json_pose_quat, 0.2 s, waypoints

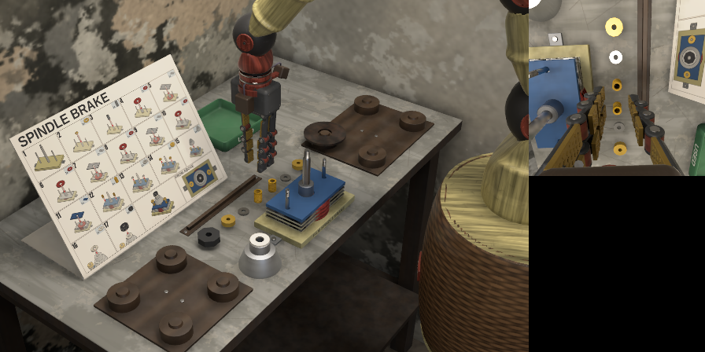R 557 -133 117, 0 0 -100, 91 -41 0, 30. Base. Camera 223 1225 1072, 19 -79 -58, -97 -22 -1
{"arm": {"position": [0.557, -0.133, 0.117], "rotation": [0.001, -0.840, -0.543, 0.002], "gripper": 0.030}, "base": [0.000, 0.000, 0.000]}

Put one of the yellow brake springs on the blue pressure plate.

{"arm": {"position": [0.556, -0.134, 0.060], "rotation": [0.002, -0.838, -0.545, 0.000], "gripper": 0.029}, "base": [0.001, -0.001, 0.000]}
